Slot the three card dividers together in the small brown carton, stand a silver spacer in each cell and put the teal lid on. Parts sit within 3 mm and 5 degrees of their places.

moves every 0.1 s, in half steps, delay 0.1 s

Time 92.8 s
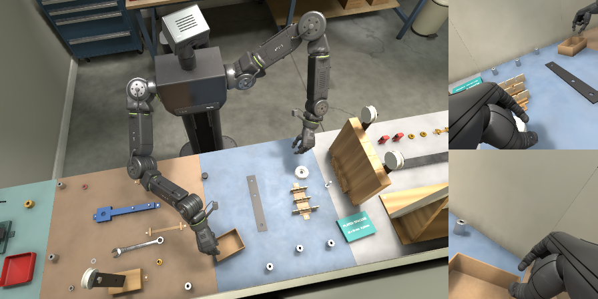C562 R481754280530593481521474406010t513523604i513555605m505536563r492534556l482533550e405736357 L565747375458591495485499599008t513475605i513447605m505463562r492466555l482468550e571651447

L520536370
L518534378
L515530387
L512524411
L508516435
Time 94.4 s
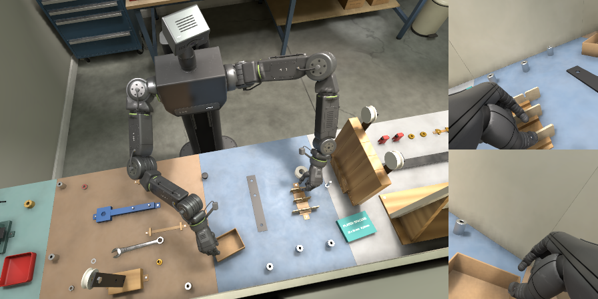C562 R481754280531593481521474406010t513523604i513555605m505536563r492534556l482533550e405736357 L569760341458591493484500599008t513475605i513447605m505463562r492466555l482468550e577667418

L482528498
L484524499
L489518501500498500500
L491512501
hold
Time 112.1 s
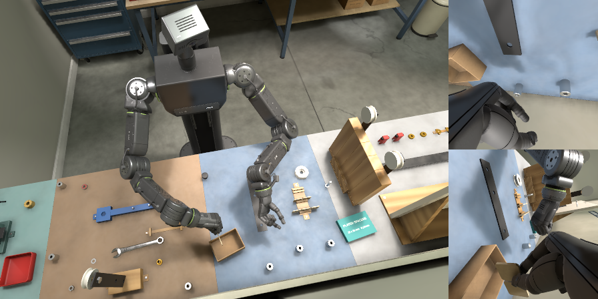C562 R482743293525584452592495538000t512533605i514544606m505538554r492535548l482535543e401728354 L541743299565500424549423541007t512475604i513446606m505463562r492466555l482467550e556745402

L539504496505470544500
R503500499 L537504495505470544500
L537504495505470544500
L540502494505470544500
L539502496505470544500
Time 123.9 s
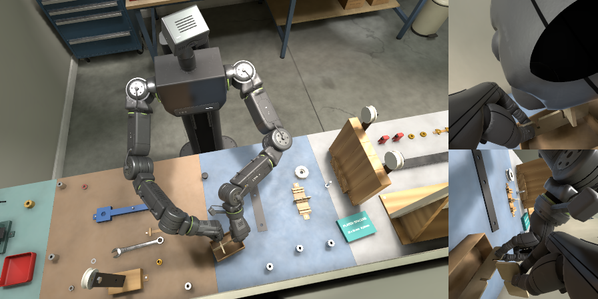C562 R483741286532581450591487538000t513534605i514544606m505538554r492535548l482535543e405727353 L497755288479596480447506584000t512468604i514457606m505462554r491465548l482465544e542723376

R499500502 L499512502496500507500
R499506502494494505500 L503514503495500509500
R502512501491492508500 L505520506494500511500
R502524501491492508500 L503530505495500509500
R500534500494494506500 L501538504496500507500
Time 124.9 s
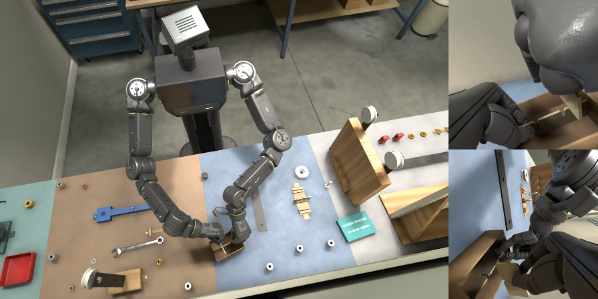C562 R483751285531579448590493544000t513534605i514544606m505538554r492535548l482535543e406730354 L497766288472593476446506584000t512468604i514457606m505462554r491465548l482465544e544730379

R499518502
hold
hold
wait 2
R499500504
R500500506502502501500
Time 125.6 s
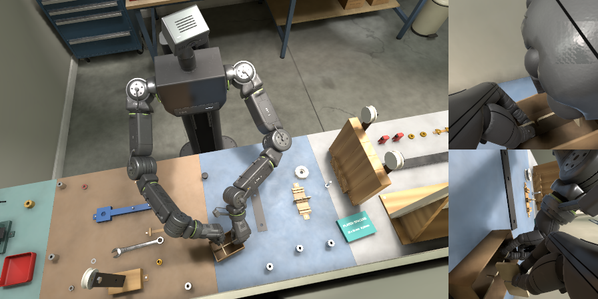C562 R484755285531579448590493544000t513534605i514544606m505538554r492535548l482535543e407731355 L497767288472593476446506584000t513467604i514457606m505462554r491465548l482465544e543730379

R500502506503504499500
R500504506503504499500
R498508506
R499514504
R499518504
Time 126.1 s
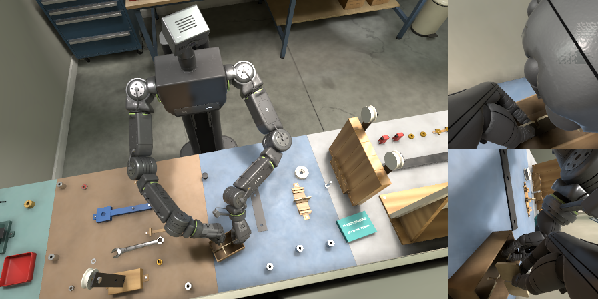C562 R484756286531580448590492542000t513534605i514544606m505538554r492535548l482535543e406732355 L497767288472593476446506584000t513467604i514457606m505462554r491465548l482465544e543730379

R499522502
R499524502
R499526502
R499530502
R499532502
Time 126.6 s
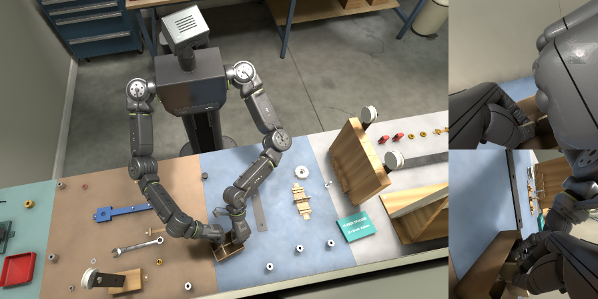C562 R484761286531580448590492542000t513534605i514544606m505538554r492535548l482535543e407734356 L497767288472593476446506584000t513467604i514457606m505462554r491465548l482465544e543730379

R499530502
R499526504
R499520504
R499514504
R499506502
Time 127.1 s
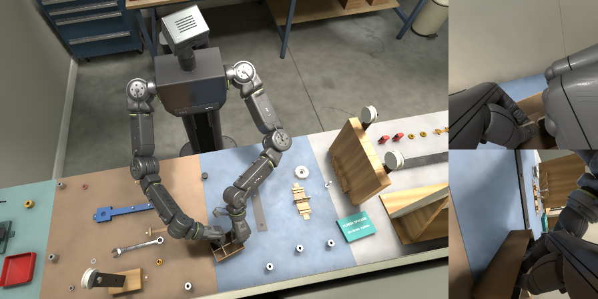C562 R483766286531580448590492542000t512534605i514544606m505538554r492535548l482535543e407736357 L497767288472593476446506584000t513468604i514457606m505462554r491465548l482465544e543730379

hold
hold
hold
Rt502505499i501496499 Lt501496499i501504499
Rt500499500i500501500 Lt500501500i500501500
Li500499500
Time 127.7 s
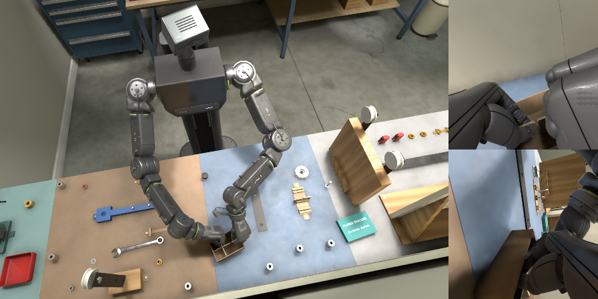C562 R483767286531580448590492542000t512534605i514545606m505538554r492535548l482535543e408736357 L497767288472593476446506584000t513468604i514456606m505462554r491465548l482465544e543730379

Rt500498500i500502500 Lt500502500i500499500
Rt500499499i499503500 Lt500502500i499497500
Rt500498499i499505500 Lt500502500i499495500
Rt501493499i499511499m500499503r500499502l500500501 Lt500505500i498487500m500501503r500501502l500501502
Ri499512498m500500505r500499504l500500503 Li498486500m500500505r500501504l500502503
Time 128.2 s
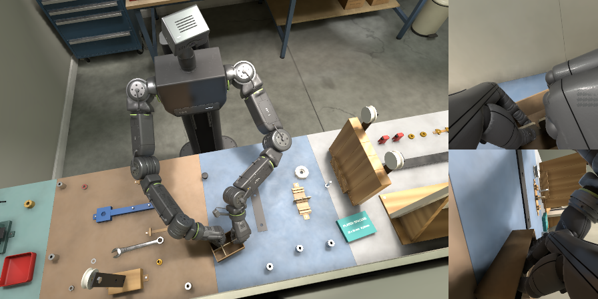C562 R484767286531580448590492542000t512531605i514545606m505538554r492535548l482535543e408736357 L497767288472593476446506584000t512471605i514457606m505462554r491465548l482465544e543730379

Rt501496500i500507498m500499506r500499503l500498504 Lt500503500i499494499m500501506r500501503l501502503
Rt500500501i499502500l500499502 Lt500499500i500499499l501502503
Rt500502500i500498501m500499503r500500502l501498503 Lm500501503r500500502l501501502
Rm500500502 Lm500500502
Li500501500l500500501
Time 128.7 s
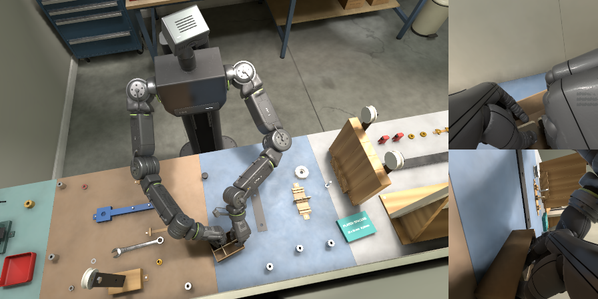C562 R484767286531580448590492542007t512526605i513554605m505536561r492534552l482533547e408736357 L497767288472593476446506584006t512474605i513447605m505464561r491466552l482468548e543730379

Rr500500502l500500501 Lr500500502
Rl500500501
Lr500500502l500499501
Rr500500501 Lt501502500i500499500
R499494504 L499494504r500500501
R499488504 L499488504t500502500
R499474504 L499470502
R499460502 L503452503
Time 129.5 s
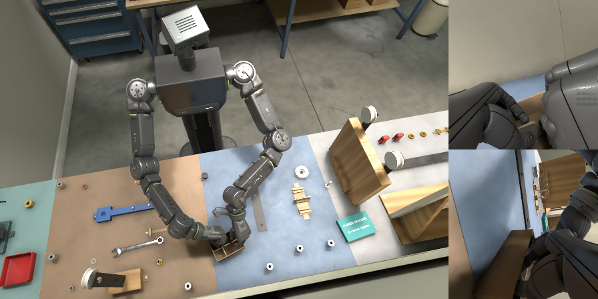C562 R484766286531580448590492542005t513527604i513552605m505536562r492534555l482532550e408736357 L497766288472593476446506584007t513475605i513447605m505463562r492466555l482467550e543730379

R499442502 L512436508500502500500
R499432502 L528430517500504500500e536466505
R499434504 L555442532501508503500
R499446504 L578458546501512503500
R501466504 L601480559501516504500
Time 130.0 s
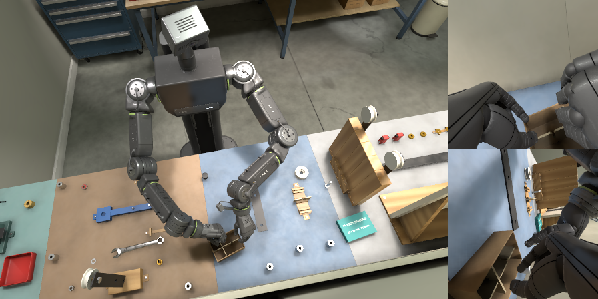C562 R483755286531580448590492542005t513527604i513552605m505536562r492534555l482532550e406733356 L502755291471593477448505585007t513475605i513447605m505463562r492466555l482467550e549725380

R501482503 L615494566501520504500
L624502571503520505500
L626506572503520503500e594478601
L626506574503520503500
L626506572501520504500
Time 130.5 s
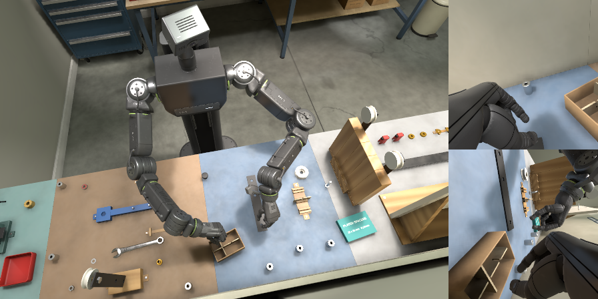C562 R484752286531580448590492542005t513527604i513552605m505536562r492534555l482532550e406731355 L526754304466592482460503591007t513475605i513447605m505463562r492466555l482467550e568723397

L626504572501520504500
L628504572501520504500
L626502572501520504500
L624502571501520504500
L617504567501518503500
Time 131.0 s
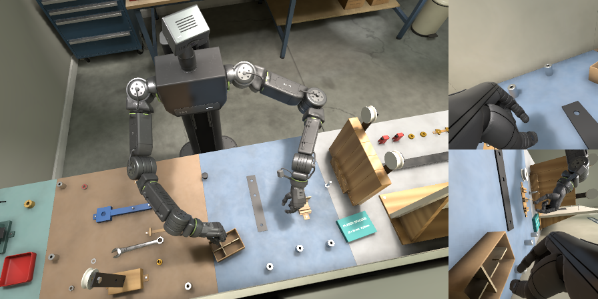C562 R484752286531580448590492542005t513527604i513552605m505536562r492534555l482532550e406731355 L551755319461591488473501596007t513475605i513447605m505463562r492466555l482467550e582716418

L606506561501516503500
L583506550501514503500
L558506535
L531502520500506500500
hold
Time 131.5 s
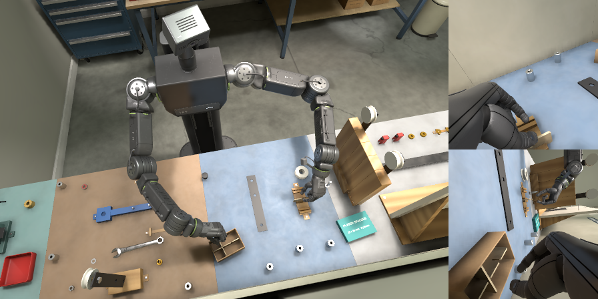C562 R484752286531580448590492542005t513527604i513552605m505536562r492534555l482532550e406731355 L570757329458590492482500598007t512475605i513447605m505463562r492466555l482467550e586711430

hold
L499498502
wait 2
L494508500
L489518501
L484530499
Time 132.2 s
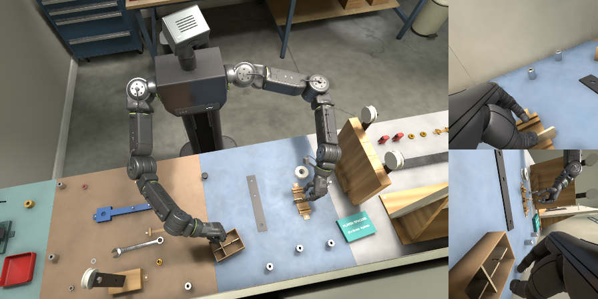C562 R484752286531580448590492542005t513527604i513552605m505536562r492534555l482532550e406731355 L571757330458591492483501599007t512475605i513447605m505463562r492466555l482467550e586711431

L480536498
L480538498
L482534498
L485526500
L489518501
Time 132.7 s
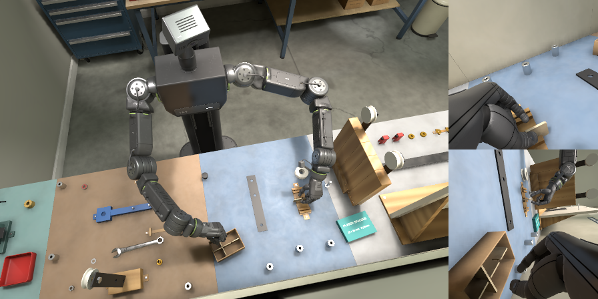C562 R484752286531580448590492542005t513527604i513552605m505536562r492534555l482532550e406731355 L568764329458591493483500599007t512475605i513447605m505463562r492466555l482467550e585714430

hold
hold
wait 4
L496496501
hold
hold
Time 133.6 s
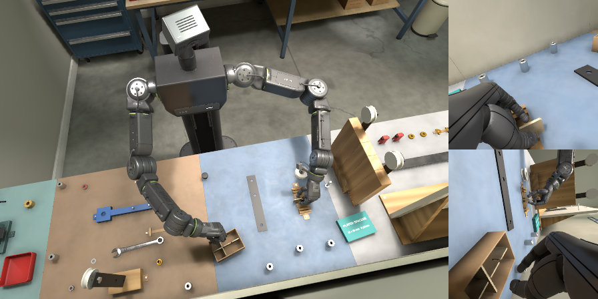C562 R484752286531580448590492542005t513527604i513552605m505536562r492534555l482532550e406731355 L567767329458591492483500599007t512475605i513447605m505463562r492466555l482467550e585715429

hold
Lt500496500i500502500
Lt500494500i500504500
Li500504500
Lt500495500i500505500
Lt500495500i501505500
